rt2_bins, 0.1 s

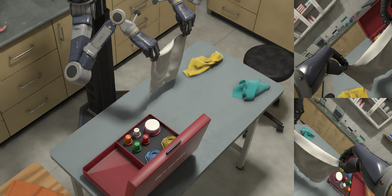R 432 -130 1133, 26 6 -96, 94 20 26, 0, tips 17 44 122, 24 57 125, 6 54 124, -10 43 56, -22 42 51. L 432 101 1133, 25 -5 -97, -94 20 -26, 0, tips 14 -38 125, 25 -47 125, 8 -50 126, -10 -43 56, -22 -42 51. Base. Camera 1310 -1147 2353, -45 50 -74, 74 67 0

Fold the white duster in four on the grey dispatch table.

0 128 128 128 128 128 128 255 128 128 128 128 128 128 128 128 128 128 128 128 128 128 128 128 128 128 128 128 128 255 128 128 128 128 128 128 128 128 128 128 128 128 128 128 128 128 128 128
